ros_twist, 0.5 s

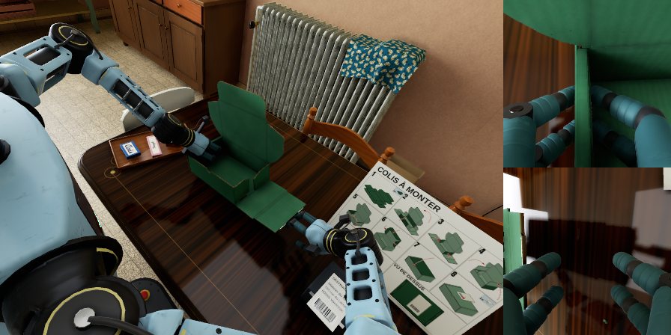R 536 -224 79, 15 66 -74, 12 -75 -64, 47, tips 19 -32 131, 19 32 131, -19 32 131, -19 -32 130. L 541 181 74, 69 -10 -71, 0 -99 14, 3, tips 19 8 129, 19 -11 129, -19 -9 128, -19 10 127. Base. Camera 125 -350 715, 53 44 -72, 73 -67 13

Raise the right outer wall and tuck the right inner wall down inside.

right_twist: {linear: {x: 0.000, y: 0.043, z: -0.032}, angular: {x: 0.07, y: 0.01, z: 0.01}}
right_gripper: {position: 0.048}
right_thumb: {thumb_x: -0.002, thumb_y: -0.001, thumb_z: 0.002}
right_index: {index_x: 0.000, index_y: 0.000, index_z: 0.000}
right_middle: {middle_x: 0.000, middle_y: 0.000, middle_z: 0.000}
right_ring: {ring_x: 0.000, ring_y: 0.001, ring_z: 0.002}
left_twist: {linear: {x: 0.000, y: -0.004, z: -0.057}, angular: {x: 0.25, y: 0.03, z: -0.04}}
left_gripper: {position: 0.000}
left_thumb: {thumb_x: 0.000, thumb_y: 0.000, thumb_z: 0.000}
left_index: {index_x: 0.000, index_y: 0.000, index_z: 0.000}
left_middle: {middle_x: 0.000, middle_y: 0.000, middle_z: 0.000}
left_ring: {ring_x: 0.000, ring_y: 0.000, ring_z: 0.000}
cmd_vel: {linear: {x: 0.000, y: 0.000}, angular: {z: 0.000}}
